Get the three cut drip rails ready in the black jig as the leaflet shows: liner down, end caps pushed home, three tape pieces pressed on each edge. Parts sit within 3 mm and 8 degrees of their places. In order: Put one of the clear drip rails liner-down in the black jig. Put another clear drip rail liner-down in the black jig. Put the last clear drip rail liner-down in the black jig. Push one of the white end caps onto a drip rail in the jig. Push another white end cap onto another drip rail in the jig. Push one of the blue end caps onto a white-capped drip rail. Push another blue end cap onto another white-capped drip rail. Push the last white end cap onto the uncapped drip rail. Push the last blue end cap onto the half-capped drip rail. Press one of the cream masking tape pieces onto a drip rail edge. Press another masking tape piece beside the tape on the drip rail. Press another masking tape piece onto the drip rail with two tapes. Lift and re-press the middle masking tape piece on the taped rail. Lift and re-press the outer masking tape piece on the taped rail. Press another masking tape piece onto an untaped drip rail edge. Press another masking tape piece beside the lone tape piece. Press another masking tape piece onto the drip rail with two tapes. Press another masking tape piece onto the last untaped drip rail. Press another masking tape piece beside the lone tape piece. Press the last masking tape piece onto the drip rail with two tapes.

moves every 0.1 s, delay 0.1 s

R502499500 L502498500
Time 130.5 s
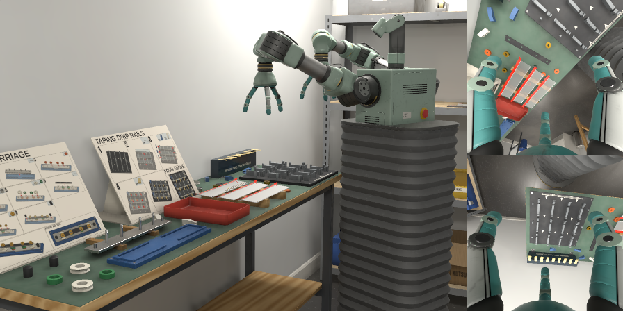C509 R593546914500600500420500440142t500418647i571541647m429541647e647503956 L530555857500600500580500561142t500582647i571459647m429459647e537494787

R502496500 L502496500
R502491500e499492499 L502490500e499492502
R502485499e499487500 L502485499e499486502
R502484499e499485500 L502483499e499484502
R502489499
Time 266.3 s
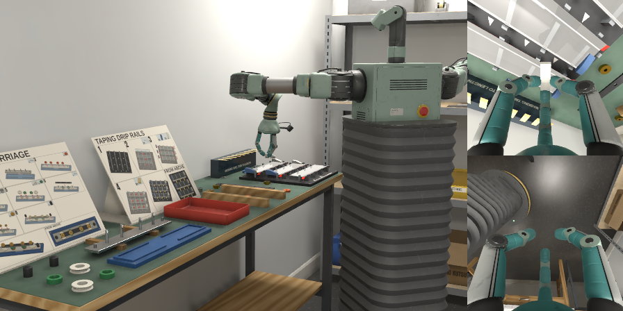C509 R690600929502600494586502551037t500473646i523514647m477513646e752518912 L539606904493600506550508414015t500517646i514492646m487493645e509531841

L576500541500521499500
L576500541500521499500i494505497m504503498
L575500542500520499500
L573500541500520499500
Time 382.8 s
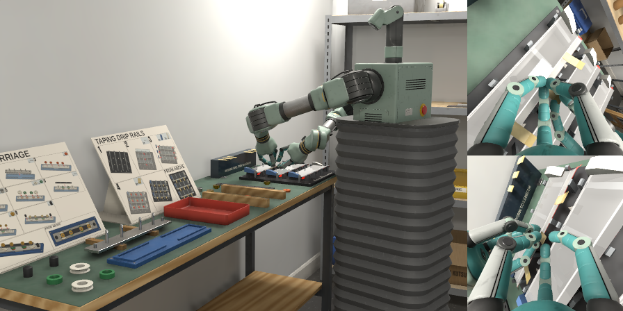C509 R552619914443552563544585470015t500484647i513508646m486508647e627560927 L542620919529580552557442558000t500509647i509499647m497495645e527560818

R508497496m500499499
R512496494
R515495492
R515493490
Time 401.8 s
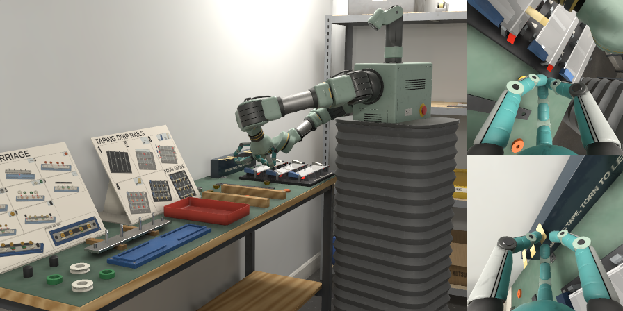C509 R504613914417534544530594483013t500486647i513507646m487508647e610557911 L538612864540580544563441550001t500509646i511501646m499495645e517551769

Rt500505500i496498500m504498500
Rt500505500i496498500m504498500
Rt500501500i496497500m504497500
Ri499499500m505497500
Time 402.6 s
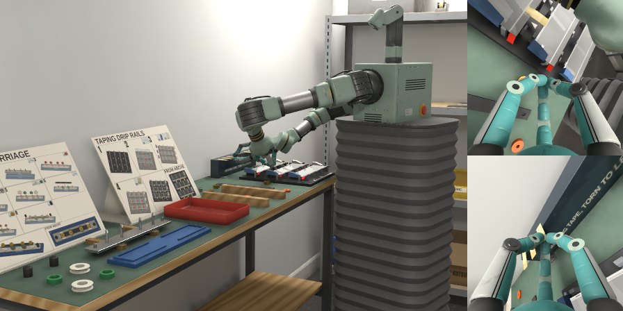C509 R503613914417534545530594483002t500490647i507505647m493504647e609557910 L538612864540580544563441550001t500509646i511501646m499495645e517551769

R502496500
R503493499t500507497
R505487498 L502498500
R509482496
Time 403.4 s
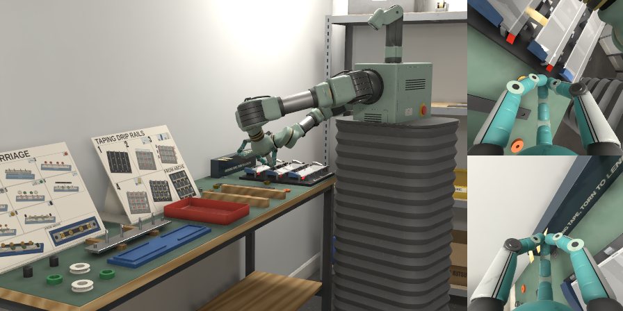C509 R509607912418535544531594483000t500492647i506504646m494504646e612554915 L538611865540580544563441550001t500509646i511501646m499495645e517551769

R570499504497500494500e538492540 L515500527
R577502509496500493500 L521500538
R580503512496500492500 L526500546
R580503513496500491500 L528500549
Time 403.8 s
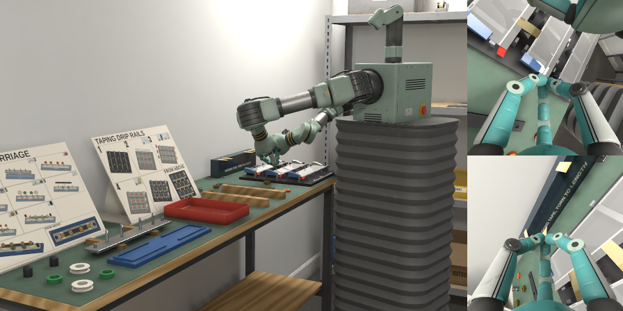C509 R531607913420542543537591480000t500492647i506504646m494504646e623551928 L543612873540580544563441550001t500509646i511501646m499495645e517552776

R580504513495501491500 L529500550
R580504513495501491500 L529501550
R579505512495501491500e555491528 L529501551
R576506512496500492500e555490524 L529501551
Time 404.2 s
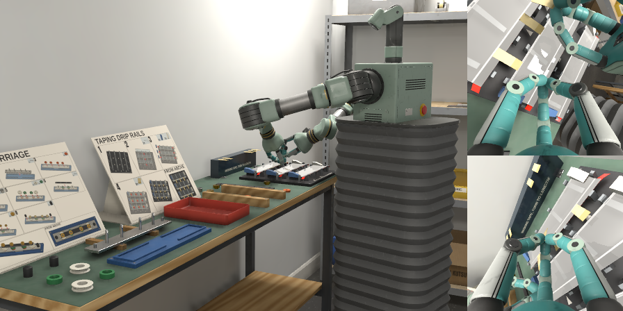C509 R557609917425552541545585475000t500492647i506504646m494504646e641549939 L552613889540580544563441550001t500509646i511501646m499495645e518555792

R566510510497500494500e549495518 L528501550
R555514508498500495500 L527500547
R538515504 L523500539
R524513501 L517500529
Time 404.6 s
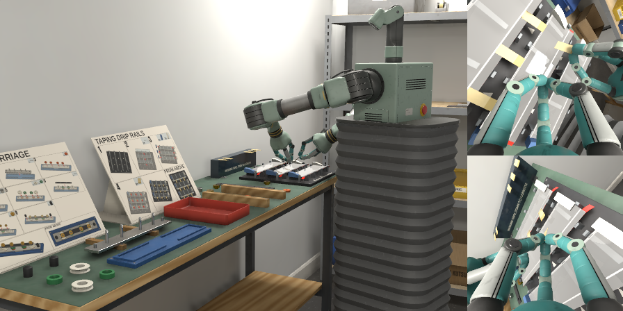C509 R577612920428558539551581472000t500492647i506504646m494504646e657547946 L560613905540580544563441550001t500509646i511501646m499495645e522556809

R512507500 L510499516
R505503499
hold
hold
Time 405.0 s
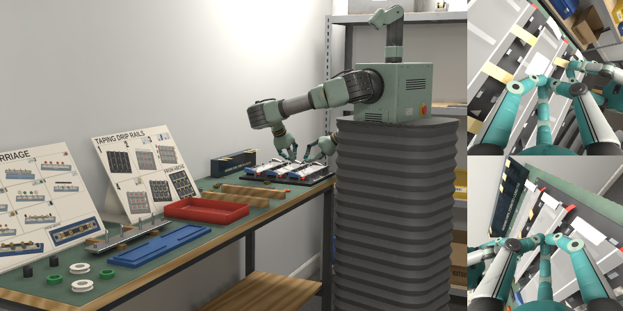C509 R582615921429559539552581472000t500492647i506504646m494504646e662549947 L564613911540580544563441550001t500509646i511501646m499495645e526557817

hold
hold
hold
hold
R499499498 L500499498
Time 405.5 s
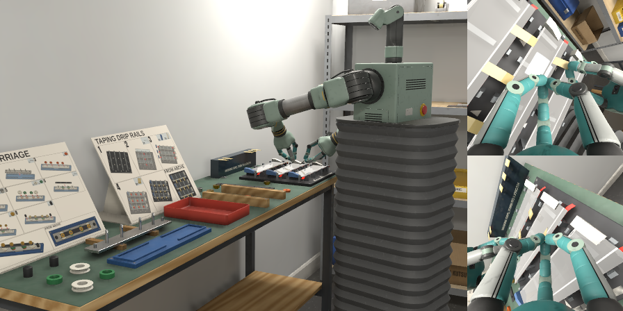C509 R582616920429559539552581472000t500492647i506504646m494504646e662550947 L564613911540580544563441550001t500509646i511501646m499495645e526557817

hold
hold
R500498498
hold
hold
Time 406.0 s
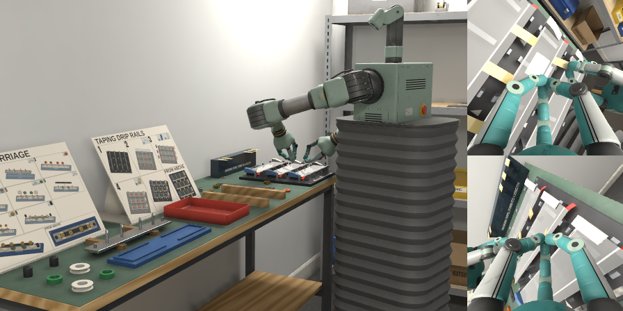C509 R581616920429559539552581472000t500492647i506504646m494504646e662550947 L564613911540580544563441550001t500509646i511501646m499495645e526557817

hold
R502502497 L505500506
R504505496500501500500 L511502513
R505508495 L517504522
R505508496 L520506527
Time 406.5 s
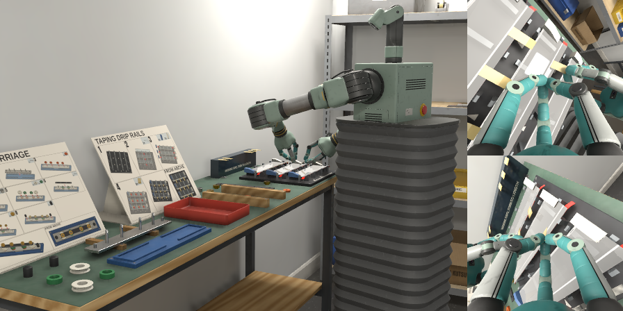C509 R582617919429559539552581471000t500492647i506504646m494504646e662551946 L565614914540580544563441550001t500509646i511501646m499495645e526557818

R505506497 L520506527
R504505498 L518507523
L514507516
L510507510
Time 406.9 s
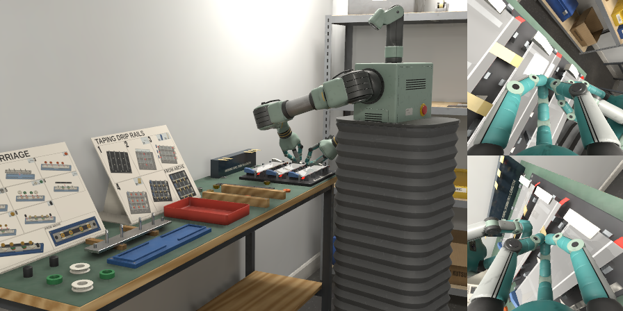C509 R583619919429559539552581471000t500492647i506504646m494504646e662553946 L571617922540580544563441550001t500509646i511501646m499495645e532559827

L506507504
L504506501
L503505498
L503504498
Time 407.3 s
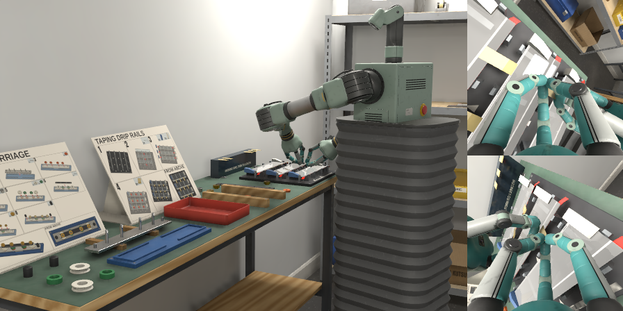C509 R583619919429559539552581471000t500492647i506504646m494504646e662553946 L573619924540580544563441550001t500509646i511501646m499495645e535561830

hold
hold
hold
Lm501501500
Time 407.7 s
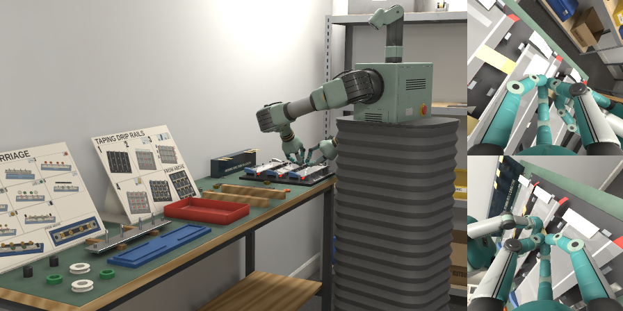C509 R583619919430559539552581471000t500492647i506504646m493504646e662553946 L574620924540580544563441550000t500509646i511502646m499495644e535561830

hold
hold
L501500499
hold
hold
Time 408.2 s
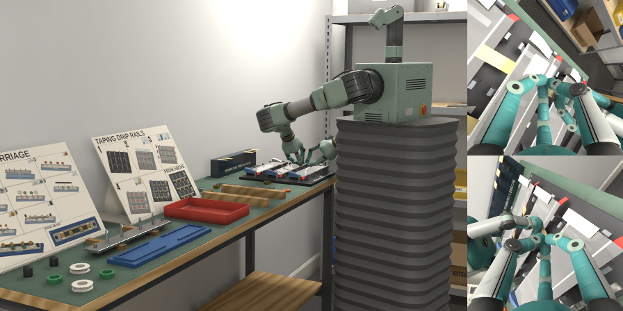C509 R583619919430559539552581471000t500492647i506504646m493504646e662553946 L574620924540580544563441550001t500509646i511502646m499495645e535561830

L501500498i495502498
hold
hold
hold
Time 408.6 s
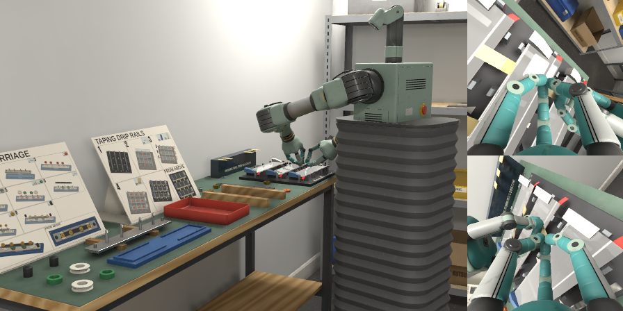C509 R583619919430559539552581471000t500492647i506504646m493504646e662553946 L574621924540580544563441550000t500509646i511502646m500496644e535562830

Rt500503498i497498498m503498498
Rt500498499i503501500m498501499
Rt500494500i506503501m494503501
Rt500494500m494503501
Ri506502501m494503501
Ri503501500m494502501
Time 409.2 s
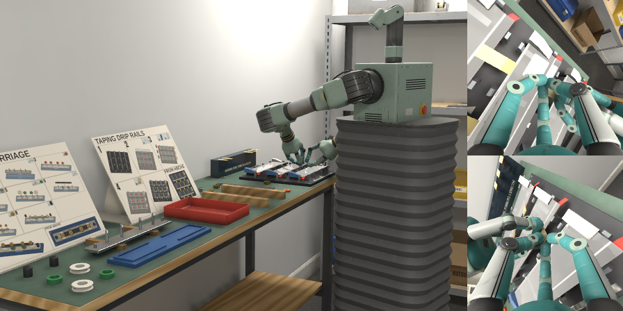C509 R583619919430559539552581471007t500487646i510507646m491506646e663553946 L574621924540580544563441550000t500509646i511502646m500496644e535562830

Ri501500500m494501501
Rt500499500i501501500m492502501
R502498496m492502502
R503497496m492501502
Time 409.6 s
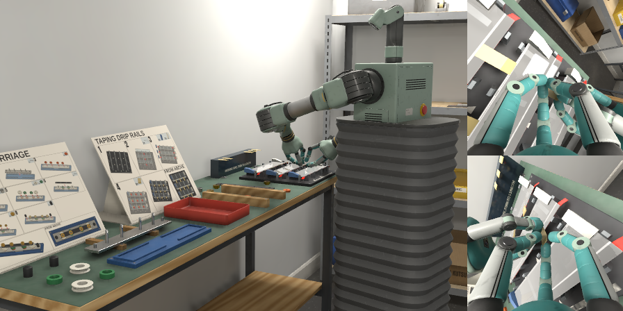C509 R583619919430559539552581471013t500485647i513508647m489508646e663553946 L574621924540580544563441550001t500509646i511502646m500495644e535562830

R506496494m493501502
R508495493m496500501
R511495493m502500500
R512494493m504499499
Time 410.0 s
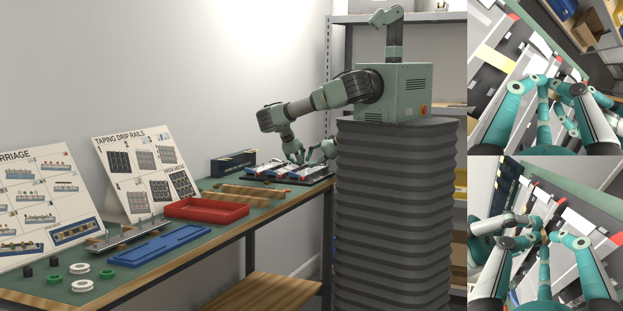C509 R585619918429559539552581471018t500484647i514508647m482509647e663554946 L574621924540580544563441550001t500509646i511502647m500495644e535562830

R512493493
R510491494 Li495502498
R507489495 L502501498
R505488496m501500500 L502503498
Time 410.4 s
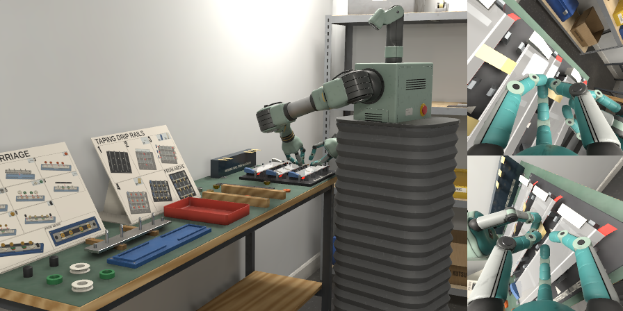C509 R588617916429559539552581471016t500484647i514508647m485508647e666554946 L574621924540580544563441550001t500509646i511502647m500495644e535562830

R503490497 L503504498
L503505498
Lm498500501
hold
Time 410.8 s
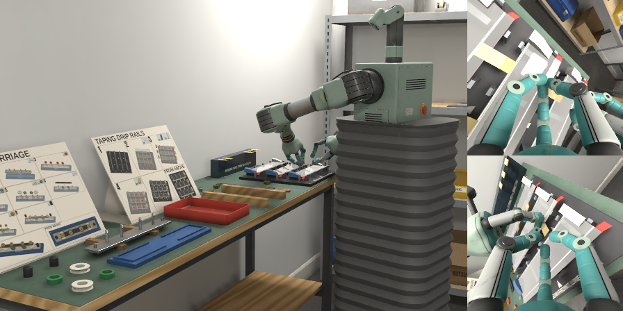C509 R589614915429559539552581471016t500484647i514508647m486508647e667553946 L574621924540580544563441550001t500509647i512503647m502496643e535562830

hold
L501499499
L499493499
L493486494
R500497499 L486479486
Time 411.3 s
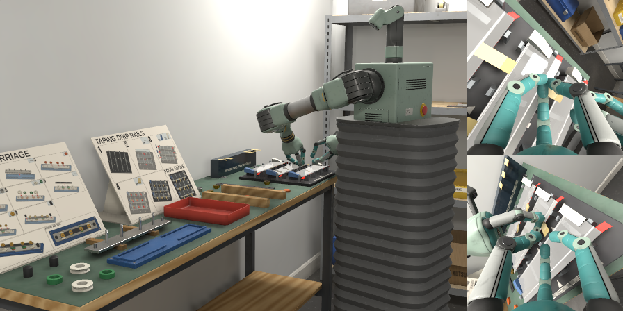C509 R589614915430559539552581471016t500484647i514508647m486508647e667553946 L574621924540580544563441550001t500509647i512503647m501496643e535562830

R497493499 L475477468
R491488498501500501500e490491501 L468481450
R476486495502500502500e476493497 L462487435
R459486491502500503500e461495492 L460492427
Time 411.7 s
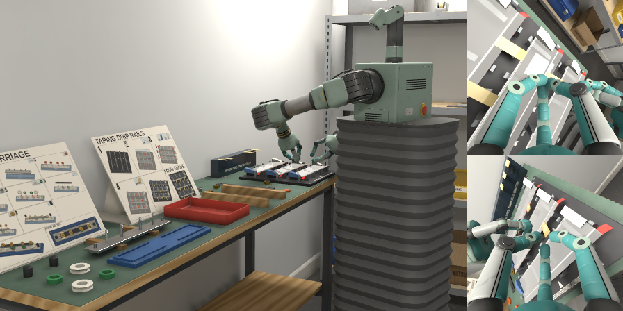C509 R589613916429559539551581471016t500484647i514508647m486508647e666552947 L568615916540580544563441550001t500509646i511502647m499495645e528558822

R442490486503500505500e448502485 L459494424
R431494482503500506500e440506479 L459495422m500501500
R425497479504500507500e437510473 L459495422
R423498478504500508500e437510468 L460495422
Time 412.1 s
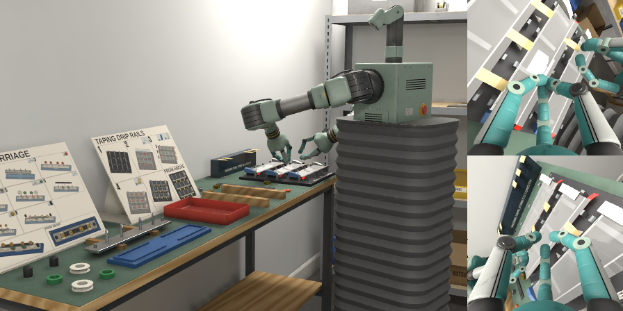C509 R573609913427555541548584473016t500484647i514508647m486508647e652552943 L554613893540580545563441550001t500509646i511502647m499495645e519556798

R423499478504500508500e440508465 L460495423m501501500
R423499478504500508500e443507462 L462495425
R423499478504500508500e445506458 L467495436
R423498479504500508500e447504455 L475496450
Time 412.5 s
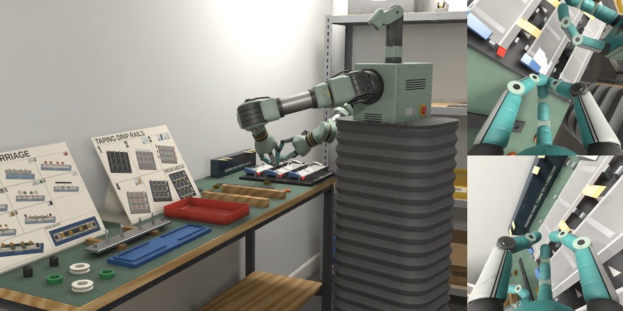C509 R547609906423547543541588477016t500484647i514508647m486508647e632555933 L540612868540580545563441550001t500509646i511502647m499495645e517552772

R424499480504499508500 L485497469
R427499484503499507500
R436501491502499506500
R447501500502500504500
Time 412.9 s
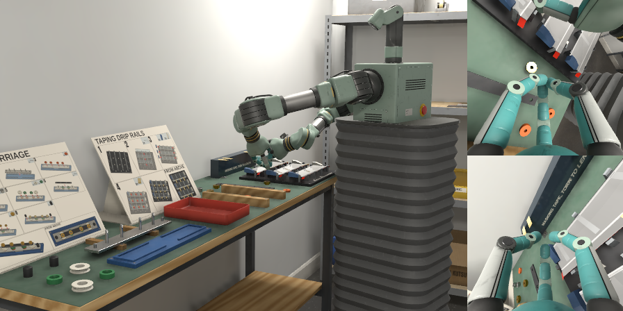C509 R522609900419538545533592481016t500484647i514508647m486508647e615557918 L533611855540580545563441550001t500509646i511502647m499495645e518549760

R462502506
R474502508
R487501507
hold
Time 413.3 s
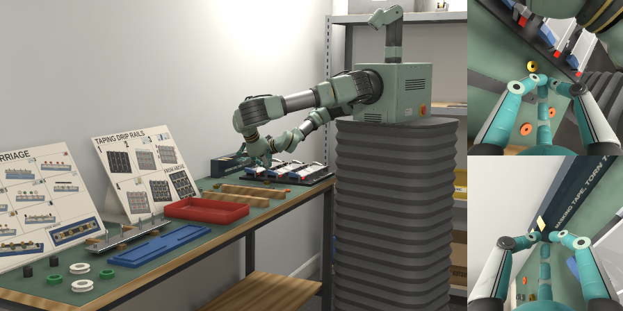C509 R506610900418535546530594483016t500484647i514508647m486508647e608558908 L533611855540580544563441550001t500509646i511502647m499495645e518549760

hold
R501498501
hold
hold
hold
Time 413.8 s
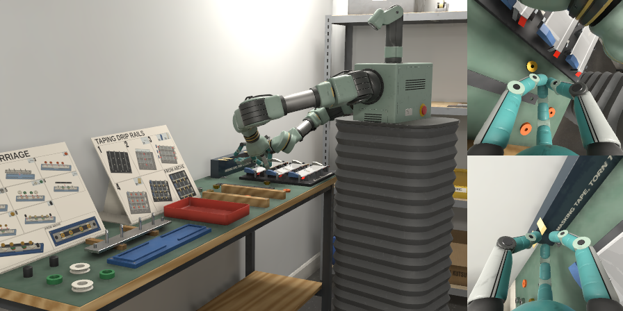C509 R504611901418534546530594483016t500484647i514508647m486508647e607557907 L533611855540580544563441550001t500509646i511502647m499495645e518549760

hold
hold
R503498500 L502498501
R503498501
R503498501
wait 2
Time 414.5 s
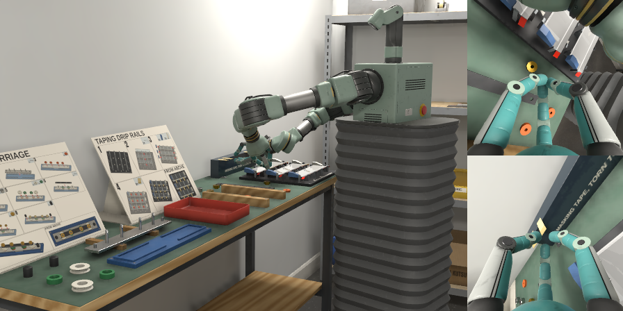C509 R505611902418535546530594483016t500484647i514508647m486508647e607557907 L533611855540580544563441550001t500509646i511502647m499495645e518549761

R499500502500499500500 L502499500
R495502505
R490503508
R487504509
R488503509
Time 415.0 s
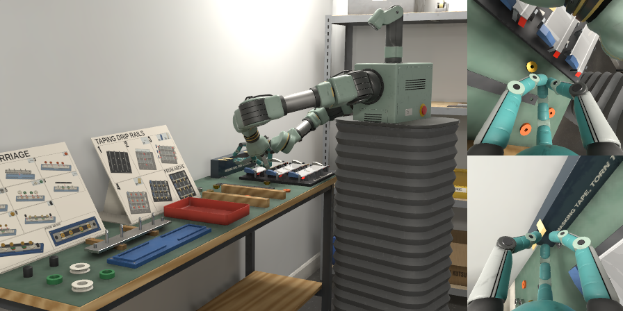C509 R503611903418535545530594483016t500484647i514508647m486508647e607558906 L533611855540580544563441550001t500509646i511502647m499495645e518549761

R490501507
R494499504
hold
hold
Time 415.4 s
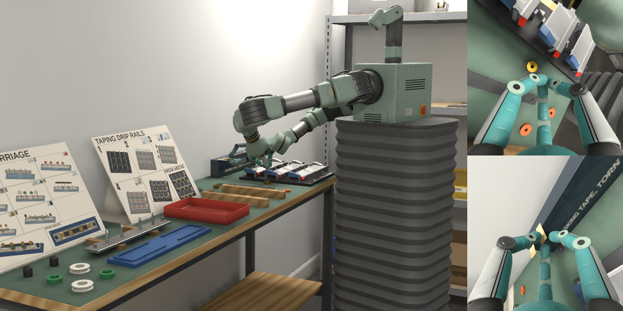C509 R499613905418535545530594483016t500484647i514508647m486508647e605558903 L533611855540580544563441550001t500509646i511502647m499495645e518549761

Rt500504500i496498500m504498500
Rt500505500i496497500
Rt500505500i496497500m504497500
Rt500505500i495497500m505497500
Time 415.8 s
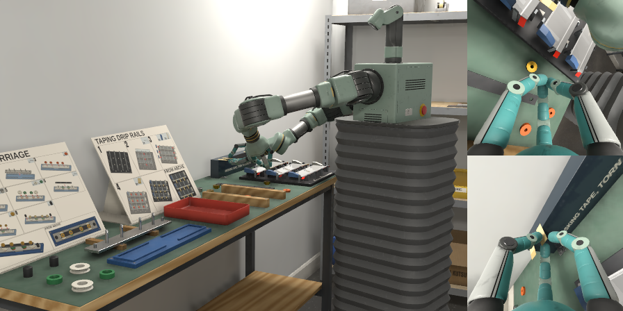C509 R498613906418535545530594483010t500487647i512507647m488507647e605558903 L533611855540580544563441550001t500509646i511502647m499495645e518549761

Rt500505500i495497500
Rt500500499i495497500m505497500
Rt500499499i499499499m505497499
Rt500505498i495497497m505497497
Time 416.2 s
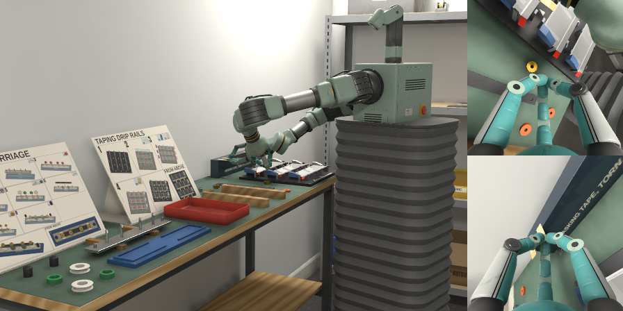C509 R499612905418535545530594483002t500490647i508505648m492505647e605558903 L533611855540580544563441550001t500509646i511502647m499495645e518549761

Rt500508497i492496495m507496495
R503496500
R503493499 Li496501497
R505488499
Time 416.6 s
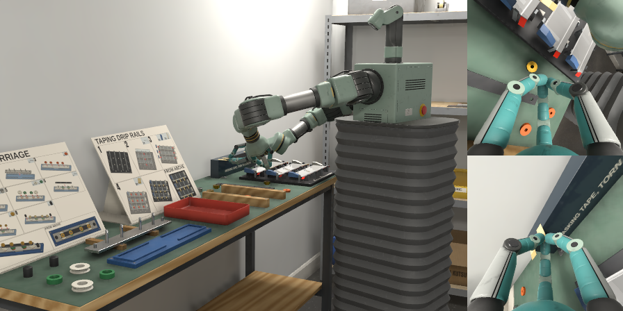C509 R498612906418534545530594483000t500491647i507504647m494504646e605558903 L533611855540580544563441550001t500509646i511502647m499495645e518549761

R508483497e500488507 L502498500i496501498
R517482493e505486514
R526484490
R541490489499500498500
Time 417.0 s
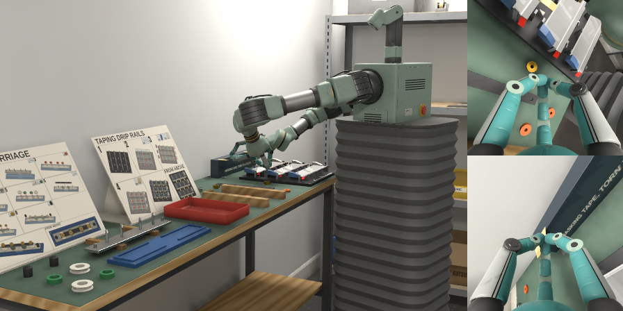C509 R500608905418535545530594483000t500491647i506504647m494504646e605555906 L533611855540580544563441550001t500509646i511502646m499495645e518549761

R554494491498500496500 L502499501
R566498495496500494500 L505499507
R573500499496500493500 L509499514
R577502502495500492500e537498539 L516500526
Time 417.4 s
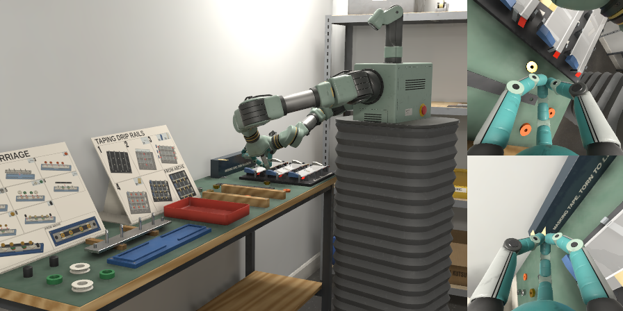C509 R515607901419538544534592481000t500491647i506504647m494504646e612553916 L533611856540580544563441550001t500509646i511502646m499495645e518549761

R578503503495500491500 L521500536
R578504503495500491500 L526501545
R577505503495500491500 L527501549
R576506502495500491500 L529501550
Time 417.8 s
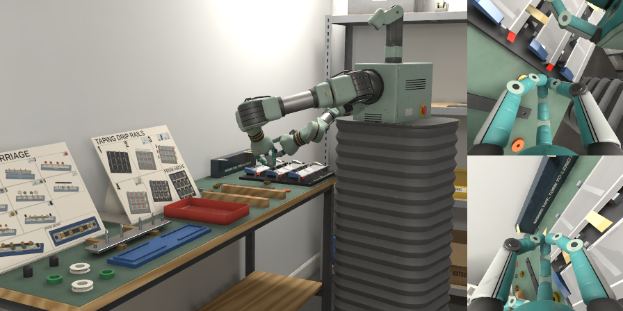C509 R539608902423548541542588477000t500491647i506504647m494504646e625553929 L539612866540580544563441550001t500509646i511502646m499495645e517551770

R572507502496500492500 L529501550
R562510501497501493500e534506518 L529501549
R551514501498501495500e527508512 L527501547
R535514500 L522500539
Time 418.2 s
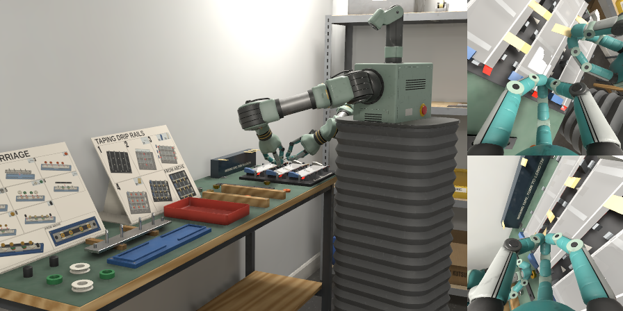C509 R562611902427557539550582472000t500491647i506504647m494504646e639555937 L548613882540580544563441550001t500509646i511502646m499495645e517554786

R522512500 L517500530
R512507499 L510499517i495502498
hold
hold
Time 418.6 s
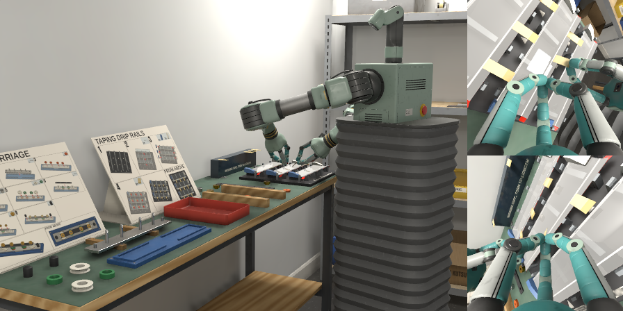C509 R572615903429559538551581471000t500491647i506504647m494504646e644558938 L554613893540580544563441550001t500509646i511502646m499495645e519556798

hold
hold
hold
R500499499
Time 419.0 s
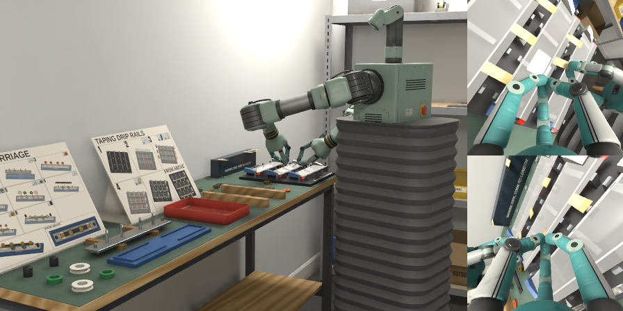C509 R572615902429559538551581471000t500491647i506504647m494504646e644558938 L554613893540580544563441550001t500509646i511502647m499495645e519556798

L501499499
R500499499
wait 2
R502503498501501500500 L506501507
R503506497501502499500 L511503515
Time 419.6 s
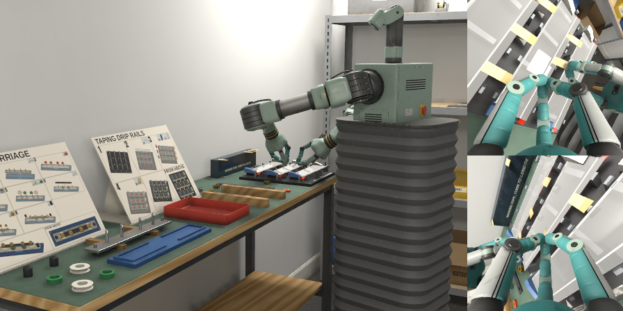C509 R572615902429559539551581471000t500491647i506504647m494504646e644558938 L554613893540580544563441550001t500509646i511502647m499495645e519556798

R504508496 L517505525
R505508497 L520506529
R505506498501501500500 L520507528i496501498
R504505498 L518508523
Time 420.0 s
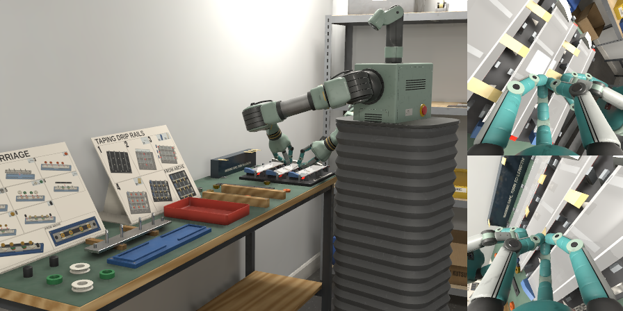C509 R573618902430559540552581471000t500491647i506504647m494504646e644561937 L559615901540580544563441550001t500509646i511502647m499495645e521558805

L514508515
R502501498 L510507509
L506506503
L504506500
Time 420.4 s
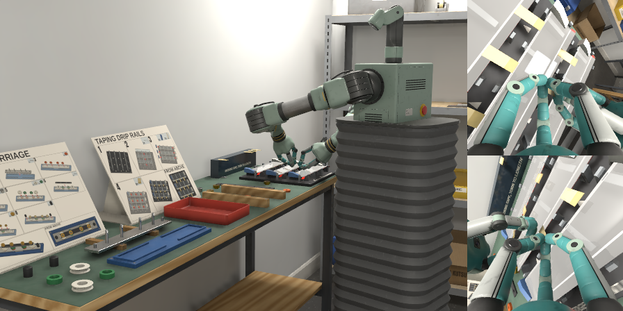C509 R573619901430559541551581471000t500491647i506504647m494504646e644563936 L563618906540580544563441550001t500509646i511502646m499495645e524560812

L504506498
L503505498
hold
L502500499
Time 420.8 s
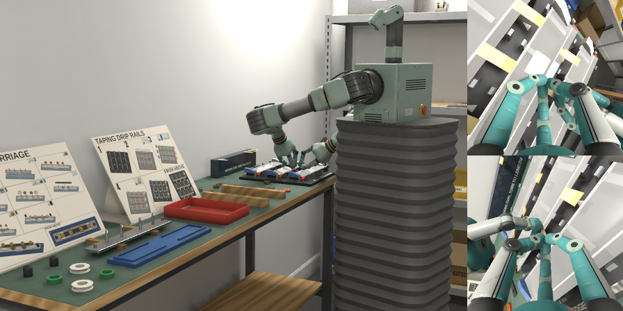C509 R573620901430559541551581471000t500491647i506504647m494504646e644563936 L564620906540580544563441550001t500509646i511502646m500495645e525561812

hold
hold
Rt500504498i495497497m504497497
Rt500501499i498499499m501499499
